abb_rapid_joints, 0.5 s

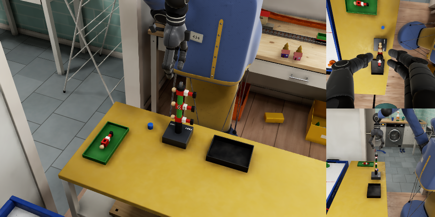R joints 149 16 -118 102 -71 52 -9, 647 1 336, 0 -1 -100, -100 1 0, 37, tips 0 -31 177, 15 29 178, -15 29 178. Torso joints 504. Camera 1595 313 1042, -70 -26 -67, -36 93 2
MoveAbsJ [148.6,15.7,-118.2,101.9,-70.7,52.5,-8.8], vmax, fine, tool0;
g_MoveTo 37.3;
Set_thumb [0.0,-31.0,176.5];
Set_index [15.2,28.7,177.9];
Set_middle [-15.2,29.0,178.0];
Set_torso [503.8];

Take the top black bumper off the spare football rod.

MoveAbsJ [146.5,13.5,-116.4,100.7,-70.1,51.4,-6.4], vmax, fine, tool0;
g_MoveTo 37.9;
Set_thumb [0.0,-31.4,176.3];
Set_index [15.2,28.1,177.8];
Set_middle [-15.2,28.4,177.9];
